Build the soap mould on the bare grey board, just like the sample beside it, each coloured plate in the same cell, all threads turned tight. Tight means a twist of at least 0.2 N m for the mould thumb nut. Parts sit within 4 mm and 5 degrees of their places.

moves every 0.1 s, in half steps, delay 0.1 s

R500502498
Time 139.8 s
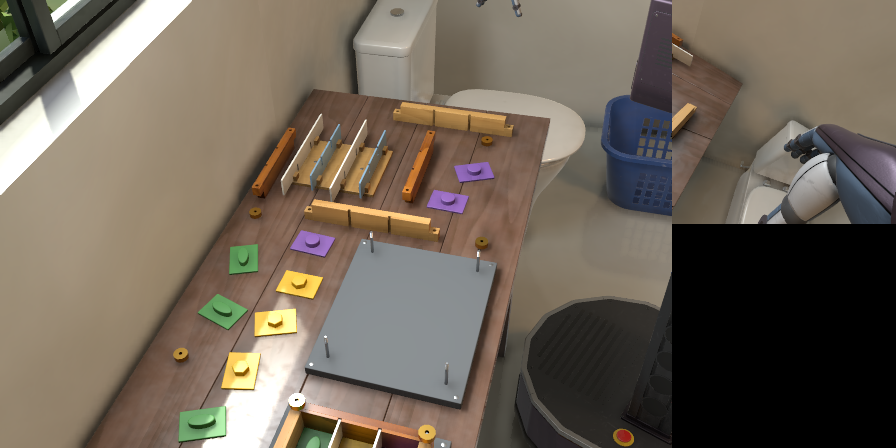C542 R578708660500600500422500563080t513490603i518589604m503590605r489590602l476588586e659653670

Rm500499500
Ri498500500m500484499r500491501l500498501
Ri496500500m500463488r500464495l502480506
Ri496500500m501453468r502446473l505455497
Ri497500500m502464463r502457456l506449473
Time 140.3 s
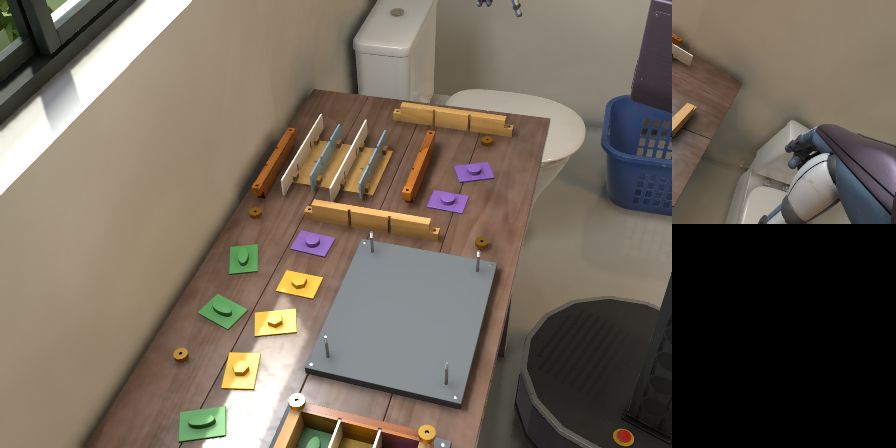C542 R578708661500600500422500563073t513490603i515589604m503562599r489565601l477576591e659653671

Rm501484473l503468461
Rl502489471
Rm500499495l501499488
R499500496t500501500i500499500m500500496r500500496l501500495
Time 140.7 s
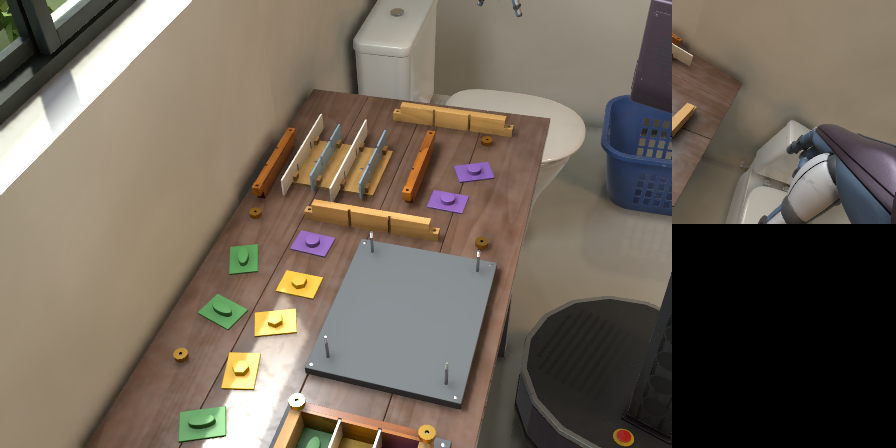C542 R578708660500600500423500563060t513489603i513589604m505536566r491533559l482532554e659653671

R497492487500498500500t500512501i500489501l500501496
R494478474500494500500t500514501i500486501
R488490450500486500500t500514501i500485501
R481520425500478500500t500512500i500488500
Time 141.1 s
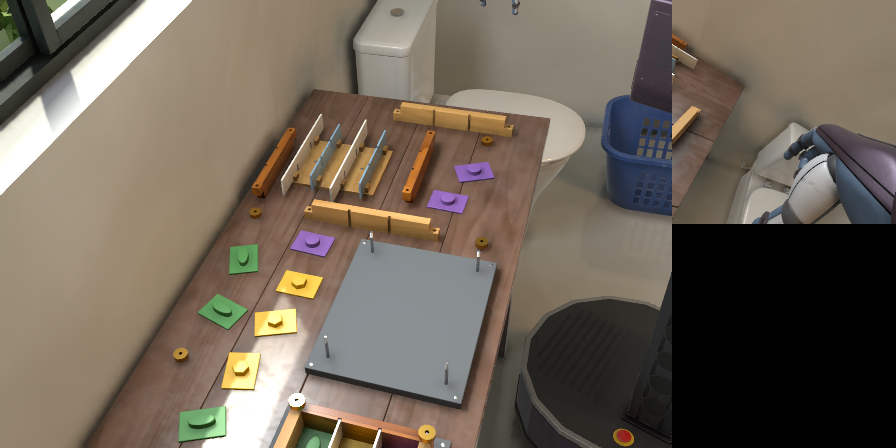C542 R578706658500600500421500561043t513501604i513577605m505537563r491533556l482533550e658652670

R477550410500474500500t500508500r500500499
R474560405500472500500t501523497i501478497m501500498r500500498l500500498e441514490
R476562406500472500500t500508499i500492499m500500499r500500499l501500500e437516487
R476562406500472500500t501521495i502481495m500500498r500501498l500500498e434522484
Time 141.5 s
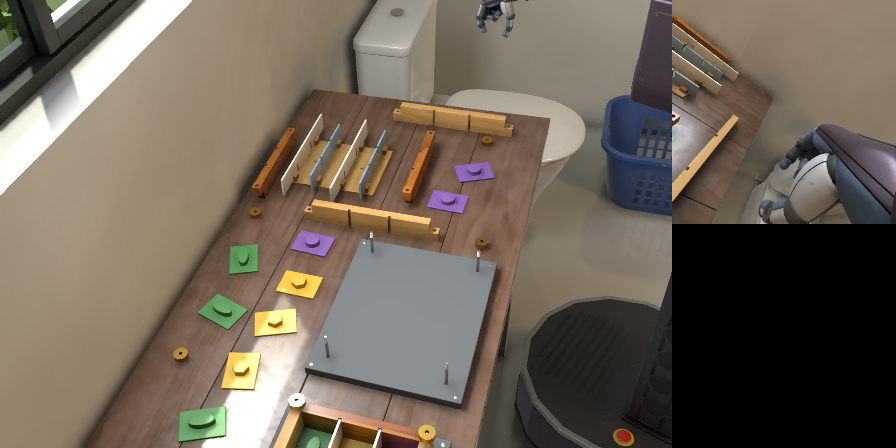C542 R573714641500600500411500546016t513519604i513558604m505537561r491533555l482533549e649654669

R476560406500472500500t499491501i499511501m500500501r500500501l500500501e431528479
R476560406500472500500i499512502r500500501e430528475
R476560406500472502500
R476560406500474502500
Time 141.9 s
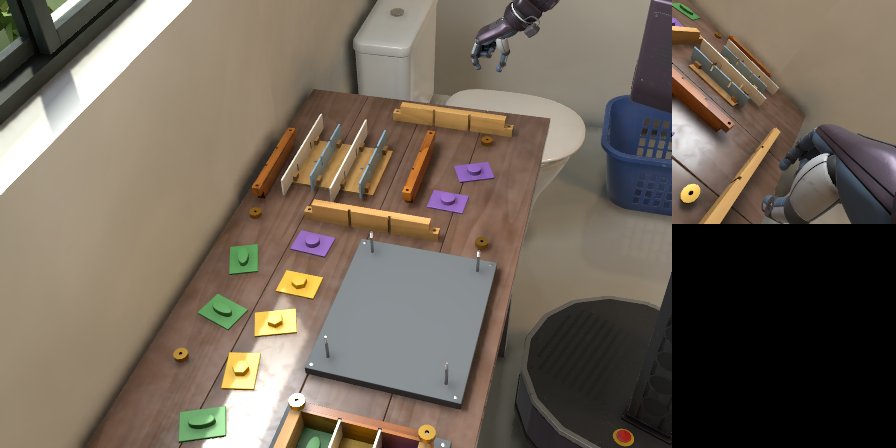C542 R568726622500600501404500528022t512515604i513564605m505536562r491533555l482533550e634660665

R476560406500474500500
R475560407500472500500
R477558408500472500500e441538455
R477560408500474500500e440534450
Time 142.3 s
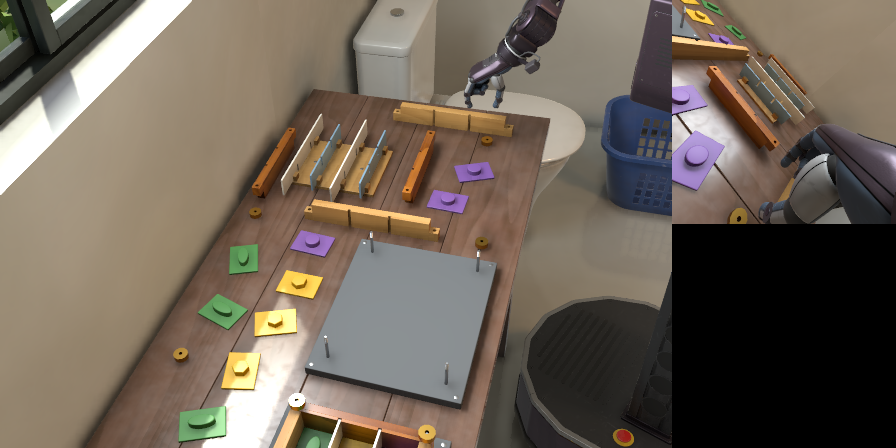C542 R563738604500600501400500510027t512512604i513567605m505537562r491534555l482533550e620670657

R477562408498474500500
R478564414498474501500
R485564435500480502500
R491560461
